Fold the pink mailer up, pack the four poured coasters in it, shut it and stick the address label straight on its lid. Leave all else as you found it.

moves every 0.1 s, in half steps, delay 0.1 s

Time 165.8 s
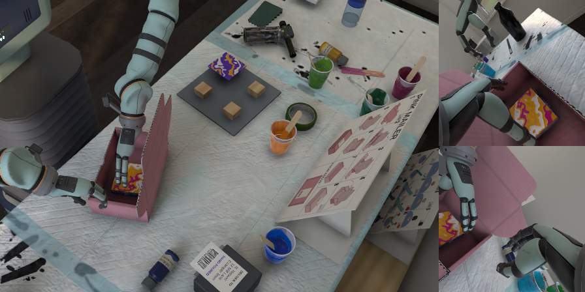C556 R443732369521598499598479492034t513516605i518562605m503562605e352657345 L457749409500600500513500599080t513512603i520392594m503392600e480669494

L529490604501496502500
L531496605501496502500
L531500605502496501500
L530500606502496499500
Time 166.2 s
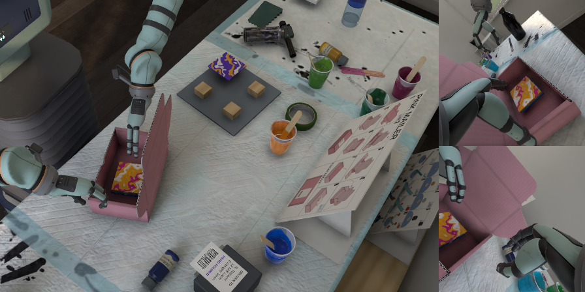C556 R443732369521598498598479492034t513516605i518562605m503562605e352657345 L463745430500600500510500599080t513512603i520392594m503392600e486666515

L530500606502494499500e496478596
L531500605501494502500
L535498604501492502500
L541498601502488499500
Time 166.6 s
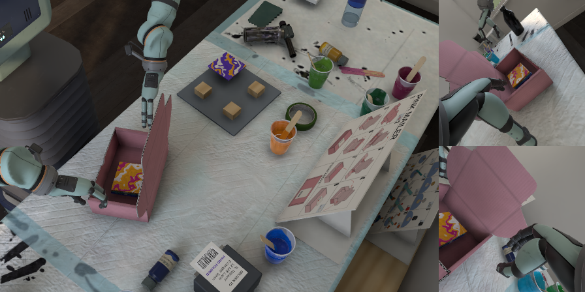C556 R443732369521598498597479492034t513516605i518562605m503562605e352657345 L470745452500600500506500600080t513512603i520392594m503392600e484662537

L548500597502482499500
L557500591502476501500
L565500582502470501500
L569498575500466500500
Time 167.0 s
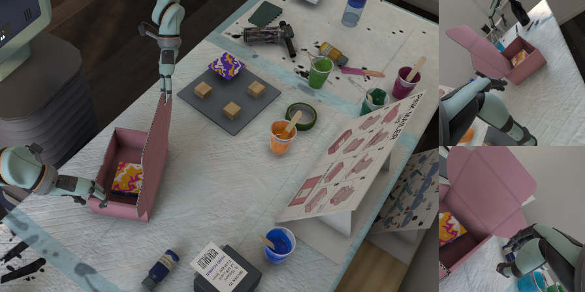C556 R443732370521598498598479492034t513516605i518562605m503562605e352657345 L481745474500600500493500600080t513512603i520392594m503392600e478657555

L569498567500464500500
L569498559502464499500
L568498555502464499500
L568498555501464498500
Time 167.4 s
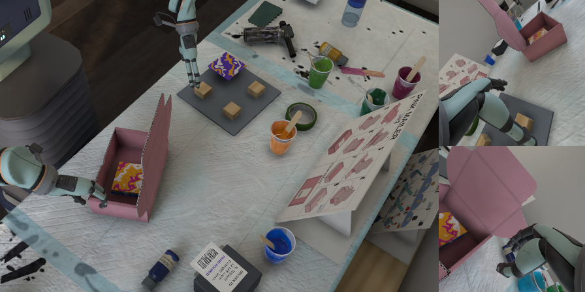C556 R443732370521598498598479492034t513516605i518562605m503562605e352657345 L496745489499600500466500594080t513512603i520392594m503392600e472655565

L568496555501462498500
L568496555499462498500e494498508
L568500557499464498500
L565508553502466499500
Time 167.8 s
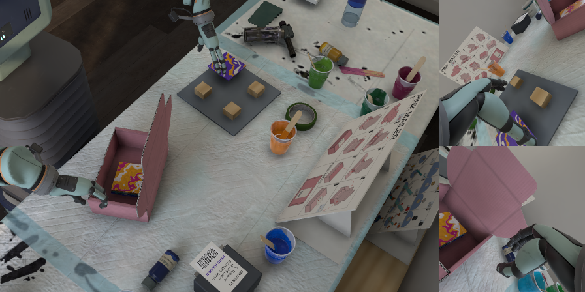C556 R443732370521598498598479492034t513516605i518562605m503562605e353657345 L512745501500600500441500581080t513512603i520392594m503392600e469655568

L549530537502474499500
L528548522499484498500
L511534512
hold
